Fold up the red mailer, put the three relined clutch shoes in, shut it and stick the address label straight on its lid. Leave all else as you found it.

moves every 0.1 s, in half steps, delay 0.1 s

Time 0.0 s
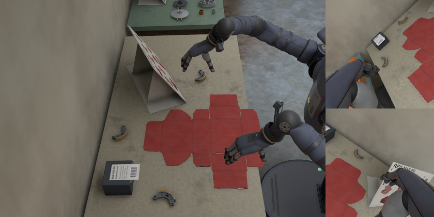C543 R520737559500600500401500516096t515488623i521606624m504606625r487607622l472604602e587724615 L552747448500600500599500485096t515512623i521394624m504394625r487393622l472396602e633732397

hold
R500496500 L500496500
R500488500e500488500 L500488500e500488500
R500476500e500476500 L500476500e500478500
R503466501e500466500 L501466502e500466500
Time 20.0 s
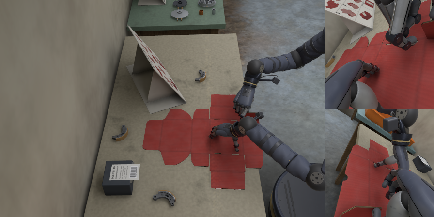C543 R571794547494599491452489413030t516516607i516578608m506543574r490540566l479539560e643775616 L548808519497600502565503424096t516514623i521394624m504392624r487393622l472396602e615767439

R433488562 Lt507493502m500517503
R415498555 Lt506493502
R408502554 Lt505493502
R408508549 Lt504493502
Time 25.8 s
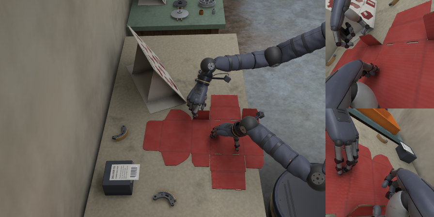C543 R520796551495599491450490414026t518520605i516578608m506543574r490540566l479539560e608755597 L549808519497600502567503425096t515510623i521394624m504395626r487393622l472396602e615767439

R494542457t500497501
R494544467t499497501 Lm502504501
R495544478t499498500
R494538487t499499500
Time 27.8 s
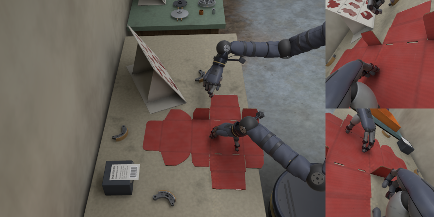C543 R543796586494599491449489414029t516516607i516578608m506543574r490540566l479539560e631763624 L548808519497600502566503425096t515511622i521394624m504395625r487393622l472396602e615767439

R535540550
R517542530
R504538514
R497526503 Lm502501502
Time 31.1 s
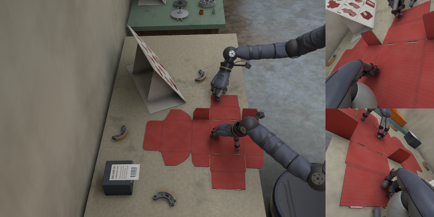C543 R551812595494599491450490414029t516516607i516578608m506543574r490540566l479539560e641766627 L549808519497600502566503425096t515510623i521394624m504394626r487393622l472396602e616767439

R495504485 Lm501498500
R496502486 Lt502497501
R495490489t502502499
R495476489
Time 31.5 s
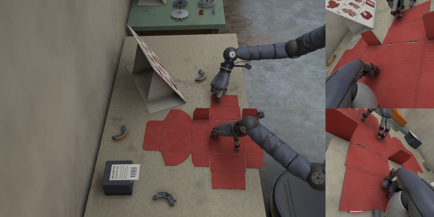C543 R551812593495600492450490414032t514514608i516578608m506543574r490540566l479539560e641767627 L549808519497600501566503425096t515510623i521394624m504394625r487393622l472396602e615767439

R494462487t503503498
R495458483t503504498
R495456474
R494458467t503504498
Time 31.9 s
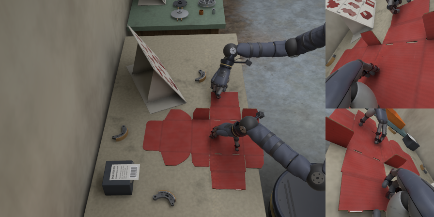C543 R551804592494599492450490414031t515514608i516578608m506543574r490540566l479539560e640765628 L549808519497600501566503425096t515510623i521394624m504394625r487393622l472396602e615767439

R492464462t503504498 Lm501497501
R493474464
R496496486
R498518516497500499500
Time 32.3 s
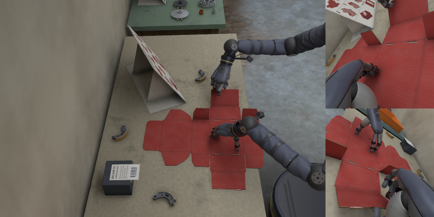C543 R551796587494599492450490414028t517517606i516578608m506543574r490540566l479539560e638764628 L549808519497600501566503425096t515510623i521394624m504394625r487393622l472396602e615767439

R501532541493500503500
R502538549485500506500t501500500
R501542541485502506500t499498501 Lm501497500
R499546527488502507500t498497501
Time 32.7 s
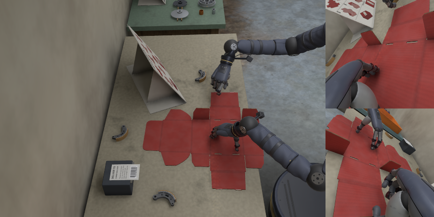C543 R551800593492599486451484414027t518519606i516578608m506543574r490540566l479539560e641765629 L549808519497600502566503425096t515510623i521394624m504393625r487393622l472396602e615767439

R499542512490500507500
R498534505491500504500
R496518502
Lt502498501
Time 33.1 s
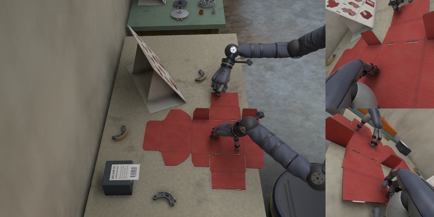C543 R551808596488597478451475416030t516516607i516578608m506543574r490540566l479539560e644768628 L549808519498600501566503425096t515510623i521394624m504393625r487393622l472396602e615767439

R496504500
R496504500500500500500
hold
Lt502498500
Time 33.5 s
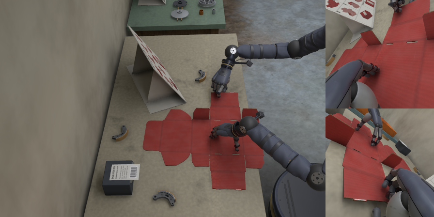C543 R551809596487597478451474417030t516516607i516578608m506543574r490540566l479539560e644768627 L549808519498600501566503425096t515510623i521394624m504394625r487393622l472396602e615767439

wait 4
Lm501498501
hold
hold
hold
Lt502497501
hold
Lm500498501
hold
hold
hold
Lm501497501
hold
hold
R497504497
R496508491
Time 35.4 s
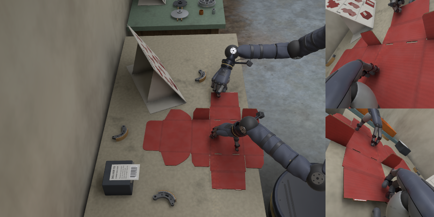C543 R551809596487597478451474417030t516516607i516578608m506543574r490540566l479539560e644768627 L549808519497600501566503425096t515510623i521394624m504394625r487393622l472396602e615767439

R495508485
R495506483
R495502478
R496500476
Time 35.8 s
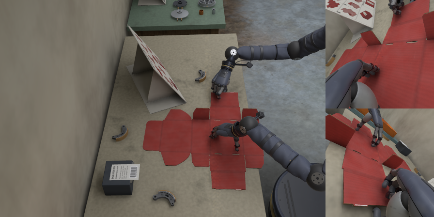C543 R551810593487597478451474417030t516516607i516578608m506543574r490540566l479539560e644769626 L549808519497600502566503425096t515510623i521394624m504394625r487393622l472396602e615767439

R494490476
R493476479
R493454479
R496434476
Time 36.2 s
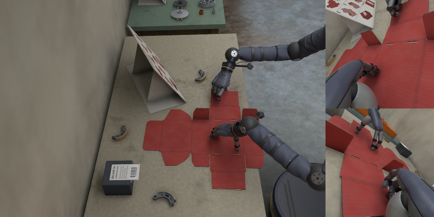C543 R551807588487597478451474416030t516516607i516578608m506543574r490540566l479539560e643769625 L549808519497600502566503425096t515510623i521394624m504394625r487393622l472396602e615767439

R494424467
R491424456
R490428443
R491430434
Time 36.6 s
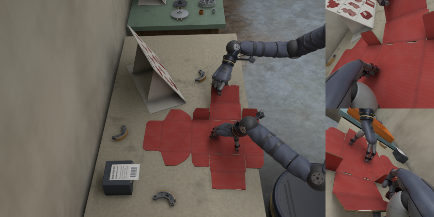C543 R550791581487597478451474417030t516516607i516578608m506543574r490540566l479539560e641767627 L549808519497600501566503425096t515510623i521394624m504394625r487393622l472396602e615767439

R489440426t500501500
R488452422
R487464416
R488476413
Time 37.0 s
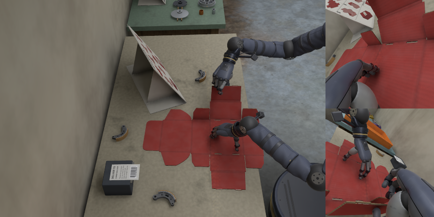C543 R549778565487597478451474416030t516516607i516578608m506543574r490540566l479539560e633765623 L549808519497600502566503425096t515510623i521394624m504394625r487393622l472396602e615767439

R488490409
R488502407t501500499
R490498432
R493484475502500499500 Lm500497500
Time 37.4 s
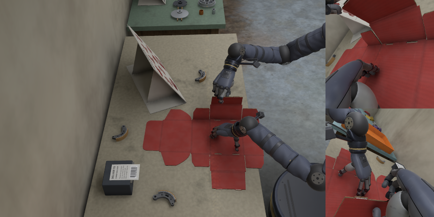C543 R547774546487597478451474416029t516516607i516578608m506543574r490540566l479539560e625766613 L549808519497600502566503425096t515510623i521394624m504394625r487393622l472396602e615767439

R496470511505500498500 L504514500
R498466531507500495500 L504496500m500497500
R500468544508500494500 L502462499t503499500
R504474553510500493500t499499500 L498420501t500502500m501500500
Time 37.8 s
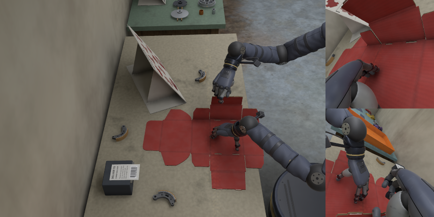C543 R547769545489598481451478416029t517517607i516578608m506543574r490540566l479539560e621763612 L549808519499600501566501425096t517508623i521394624m503391625r487393622l472396602e615767439

R505480557512500493500 L500402500t498504500m500502500
R506490554512500493500 L502412499m500503500
R504498540508500494500 L500444500t498502500
L500476500
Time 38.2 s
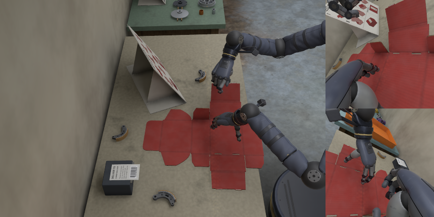C543 R548764557494599489450488414030t516516607i516578608m506543574r490540566l479539560e620757618 L549790519500600500566500425096t516511623i521394624m504392625r487393622l472396602e610762438

R499500503 L500496500
hold
hold
hold
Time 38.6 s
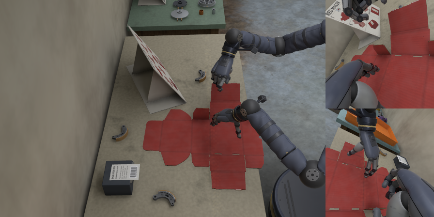C543 R548764559495599491450489414030t516516607i516578608m506543574r490540566l479539560e620757619 L549787519500600500566500425096t515512623i521394624m504393625r487393622l472396602e609761438

hold
R502502499
R504500498
hold
hold
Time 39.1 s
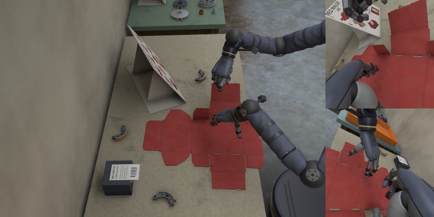C543 R548764559495599491450489414030t516516607i516578608m506543574r490540566l479539560e620757619 L549787519500600500566500425096t515512623i521394624m504393625r487393622l472396602e609761438

hold
Rt501499501i500501502m500500501
Rt502495509i500508511m499501513
Rt502486515i502518516m499514534
Rt500478514i506524512m500545546
Rt497479507i506514506m501553534
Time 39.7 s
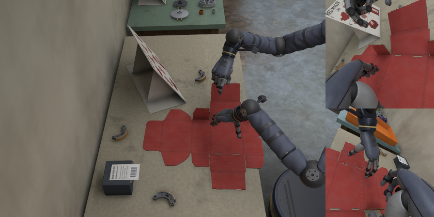C543 R548764559495599491450489414051t518506620i517593623m505550601r490540566l479539560e620757620 L549787519500600500566500425096t515512623i521394624m504393625r487393622l472396602e609761438

Rt500486501i503507500m501545514
Rt499495499i503502499m501524501
Rt499498499i502503499
Rm500504500
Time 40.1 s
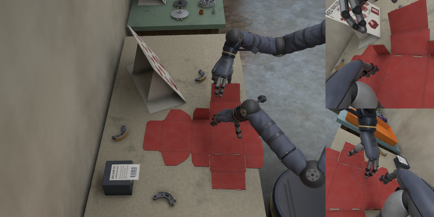C543 R548764559495599491450489414096t516489623i523602626m506604625r490540566l479539560e620757620 L549787519500600500566500425096t515512623i521394624m504393625r487393622l472396602e609761438

Rt499499500
hold
Li499500500m500507500r500502500
Li497500500m500533494r500520501l501508504
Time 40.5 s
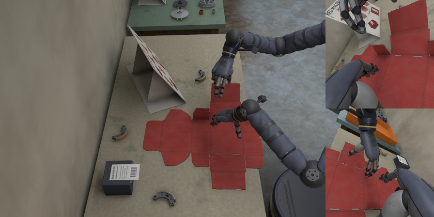C543 R548764559495599491450489414096t515487623i523604625m506607625r490540566l479539560e620757620 L549787519500600500566500425096t515512623i521394624m504394625r487393622l472396602e609761438

Li495500500m501555473r501552487l503537506
Lm502550457r502561457l507561486
Li497500500m502526462r502540448l506552460
Lr502512463l504525456
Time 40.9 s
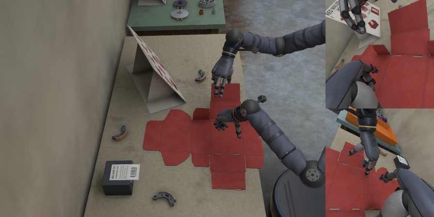C543 R548764559495599491450489414096t515488623i523604625m506607625r490540566l479539560e620757620 L549787519500600500566500425072t515512623i516396624m505453590r489456592l477450599e609761438

Lm500502493r501501488l500503472
Lm500501494r500500498l500500492
Lr500500498l501500498
Lr500500498l501500498
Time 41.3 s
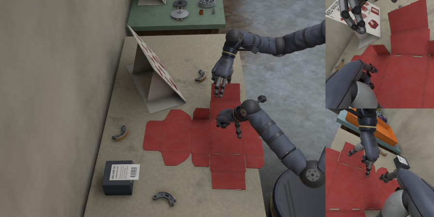C543 R548764559495599491450489414096t515488623i523604625m506607625r490540566l479539560e620757620 L549787519500600500566500425071t515512623i515395624m506457576r490460569l479462562e609761438

R501502497502502499500 L497500497500502500500t500489501i500511501r500500497
R501504488502506499500 L490502491503504501500t500484501i500516500l500499498
R502506479502510499500 L481504487503508501500t500486498i500515496
R503510472504514498500 L477506482503510501500t500490493i500514486
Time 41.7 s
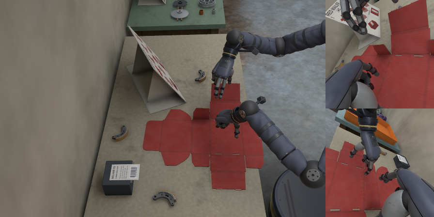C543 R548765558495600492447490416096t515488623i523604625m506607625r490540566l479539560e620757619 L548787518500600501564501423051t515499624i515409624m506457574r490460566l479461560e609760438

R503512468505518496500 L471506478503514503500t501488485i501511484
R505516461505522496500 L464508472503518503500t501490485i500503492
R505522456507524495500 L457508467505520502500t500496491i500502495
R505528456507524495500 L453510464506520504500t499499499i500501500
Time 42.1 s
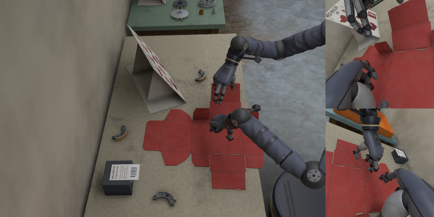C543 R549768550497600496436495424096t515488623i523604625m506607625r490540566l479539560e619759615 L541789513498600503555503417031t516485609i516420610m506457574r490460566l479461559e608758436

R504534463505522496500 L451512463506520504500t500496500i501505498m500500499r500500498l500500499
R503540472504516498500 L451514463505520502500t500499500i500501500m500499500r500499500l500500501
R502546479502512499500 L452516464503518503500t500496499i500503499m500500499r500500499l500500499
R502552486502508499500 L454518466503514503500t500501498i500498499m500500501r500500501l500500501
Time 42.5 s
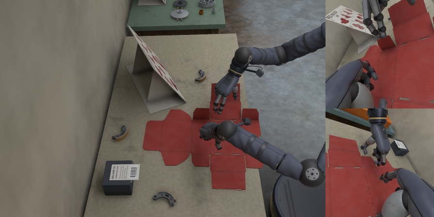C543 R550776543499600499425499434096t515488623i523604625m506607625r490540566l479539560e619762609 L530792505498600508542508410028t516483608i516424608m506456574r490460566l479461559e605755436

R503554492502504499500 L457522467503512503500
R501556497 L460526468501508502500i500498500
R500554500 L463526470501506502500t500501500
R501544502 L471520478
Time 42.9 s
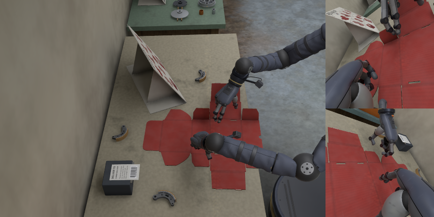C543 R550788542500600500423500436096t515488623i523604625m506607625r490540566l479539560e623767608 L521797497497600509535510407029t516484607i516422607m506457574r490460566l479461560e601753440

R500534500 L479518481
R500528500 L482514484
R502522499 L485510487
L493506494
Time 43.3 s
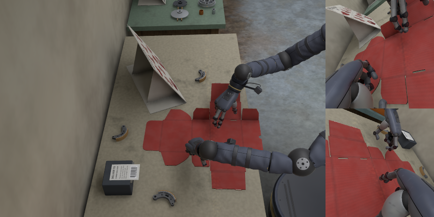C543 R550795542500600500423500436096t515488623i523604625m506607625r490540566l479539560e626769607 L516800493496599510534511407029t516484607i516422608m506457574r490460566l479461560e598751444

hold
R500500500
hold
R500506500 L499502498
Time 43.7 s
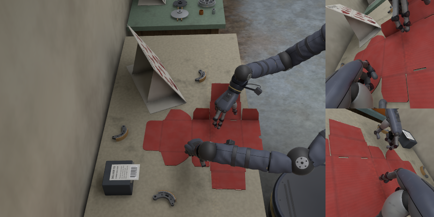C543 R550796542500600500423500436096t515488623i523604625m506607625r490540566l479539560e626769607 L516801493496599510534510407029t516484607i516422608m506457574r490460566l479461560e598750445

R500518500 L499508498
R500532500 L499514498
R502544499 L501520497
R502546499 L501522497
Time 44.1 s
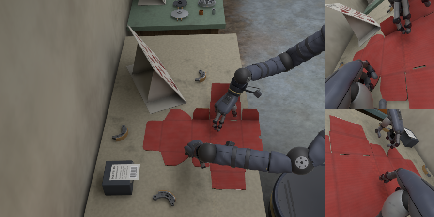C543 R550801542500600500423500436096t515488623i523604625m506607625r490540566l479539560e627770607 L515803493496599510534510407029t516484607i516422608m506457574r490460566l479461560e598751445

R500536500 L502518499
R500526500 L500512500
R500522500 L500504500
R503522501
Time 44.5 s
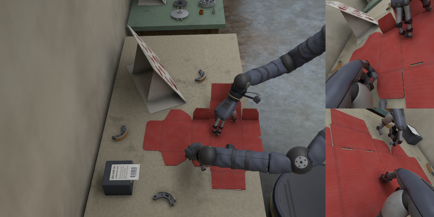C543 R550808541499600500423499436096t515488623i523604625m506606625r490540566l479539560e630772606 L516807492496599510534510407029t516484607i516422608m506457574r490460566l479461560e598752446

R503524501
R501526502502500495500
hold
hold
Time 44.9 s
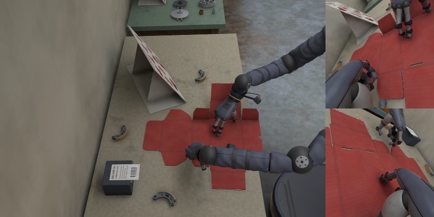C543 R550808541497600499423497436096t515486622i523604625m506605624r490540566l479539560e631773606 L516806492496599510534510407029t516484607i516422608m506457574r490460566l479461560e598752446

Rm501502501
Rt501502501m501503502
Rt501503501 L496504500
L493504499
Rm500504501
R503526501 L494504501
Rt500503501
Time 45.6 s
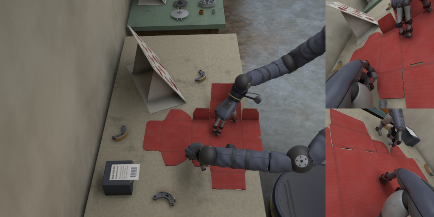C543 R550808541497600498423496436096t515487623i523604625m507605625r490540566l479539560e631773606 L516806492496599510534510407029t516484607i516422608m506457574r490460566l479461560e598751447

Rm500504500
Rm500505500
Rt501504501 L497508499
L497524497
L497536497
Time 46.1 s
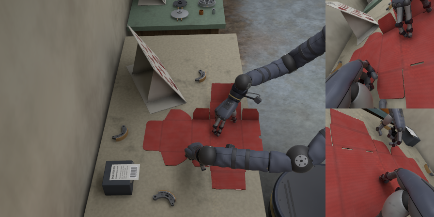C543 R550808541497600499423497436096t515487623i523604625m506606625r490540566l479539560e631773606 L516807492496599510534510407029t516484607i516422608m506457574r490460566l479461560e598751447

L496532502
L496520506
Rm500505500 L498510514
L496506517
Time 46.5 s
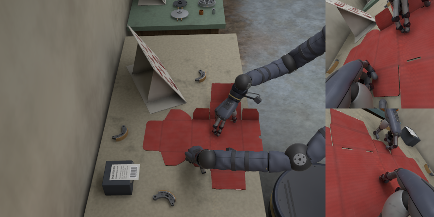C543 R550808541497600499423497436096t515487623i523604625m506606625r490540566l479539560e631773607 L516812493496599510534511407029t516484607i516422608m506457574r490460566l479461560e597752450

R500528500 L497506519
Rt501504501m501505501 L497506519
L498506521
Rm501506501 L497502519t502497499
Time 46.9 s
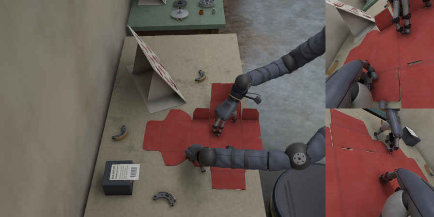C543 R550808541497600499423497436096t515487622i523604625m506605625r490540566l479539560e631773606 L516812495496599509534510407031t514486607i516422608m506457574r490460566l479461560e597752451

R503528501t501505501 L497492519t503496499
R503528501m501507500 L499480518
L500468520t505495498
L500464524t506495497
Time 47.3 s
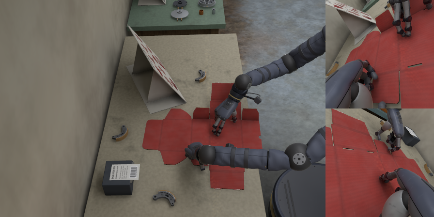C543 R550808542497600499423497436096t515487622i523604625m506607625r490540566l479539560e631773607 L516809496496600509534510406032t512487608i516422608m506457574r490460566l479461560e597752450

Rm502504501 L500464530t507495497
L502466539t507495497
Rm502503501 L502472549
L503480557t506498498
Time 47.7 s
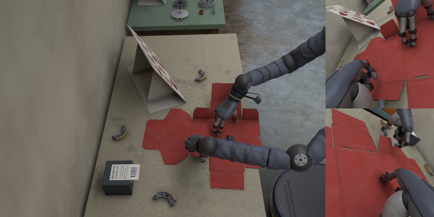C543 R550808542497600499423497436096t515488623i523604625m506608626r490540566l479539560e631773607 L516800500496599509534510406028t514483606i516422608m506457574r490460566l479461560e597751448

Rm502502500 L504492564t505500499
L504502564t504502500e493500525
Rm502501500 L503516562t502504501e495502528
R501528497m501500500 L503526557t500504501
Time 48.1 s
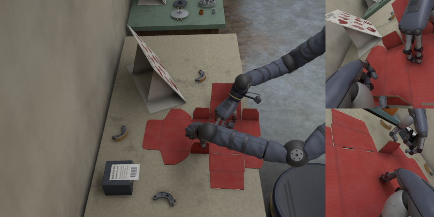C543 R550808542497600499423497436096t516489623i523604625m507609625r490540566l479539560e631773607 L517796513496599509534510406025t520479605i516422608m506457574r490460566l479461560e595750453

L500536550t499504501
Rm501500501 L500544539t498503500
Rm501500501 L499546527t498503500
Rm501499502 L497542519t497502500
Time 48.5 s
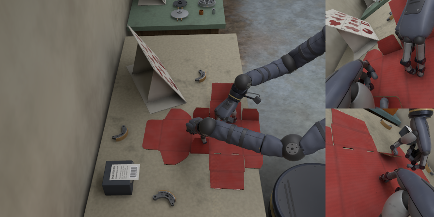C543 R550808542497600499423497436096t516488623i523604625m506608624r490540566l479539560e630773606 L518802524496599510534510406029t519483607i516422608m506457574r490460566l479461560e595752461

L496532511
L495516502t498501500
Rm502499502 L494488487
L492460473t499500499
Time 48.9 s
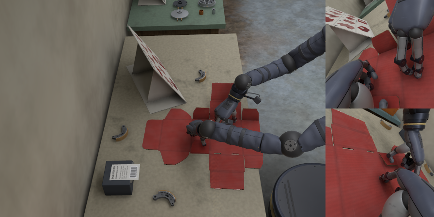C543 R550808542497600499423497436096t515488623i523604625m506608625r490540566l479539560e630773606 L519808526496599510534510406030t516485607i516422608m506457574r490460566l479461560e595752465

L491440456t499500499
Rm502499501 L495434443
L508448433t500500499
Rm502498501 L528468429t501500500
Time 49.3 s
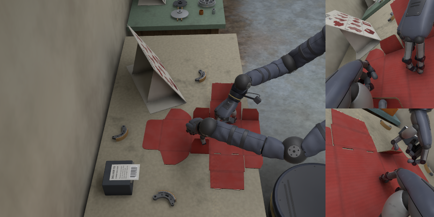C543 R550808542497600499423497436096t516488623i523604625m506607625r490540566l479539560e631773606 L518796518496599510534511407030t515484607i516422608m506457574r490460566l479461560e595751455

L553488433e541518410
Rt500504501 L573500442
L582506444
L584508448
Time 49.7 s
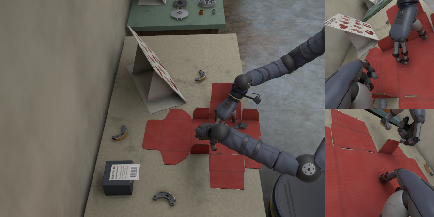C543 R550808542497600499423497436096t515488623i523604625m506607625r490540566l479539560e630773606 L529791504495599510534511407030t516484607i516422608m506457574r490460566l479461560e604754437

Rt499505501 L585516454
L586528462
L586534467
L583538470
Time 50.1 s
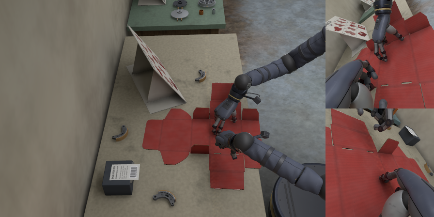C543 R550808541497600499423497436096t515488623i523604625m506607625r490540566l479539560e630773606 L549794494495599510534511407030t516484607i516422608m506457574r490460566l479461560e619758420

L576542473
Rm501497502 L560544478
L531540486
L508534494
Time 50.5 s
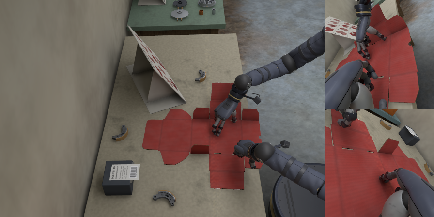C543 R550808541497600499423497436096t515488623i523604625m506607625r490540566l479539560e630773606 L566802489496599510534511407030t516484607i516422608m506457574r490460566l479461560e633758410

Rm502497502
L496510500
Rm502497502
hold
